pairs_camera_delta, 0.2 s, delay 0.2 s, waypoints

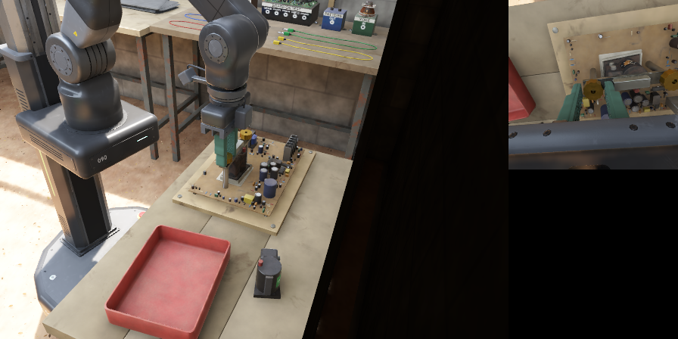R -56 -29 754, -5 80 60, 41 -53 75, 30. Camera 1375, 6 -80 -59

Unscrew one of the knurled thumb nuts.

position x=+0 y=+0 z=+0 rotation rx=-3.1 ry=+42.9 rz=+31.9
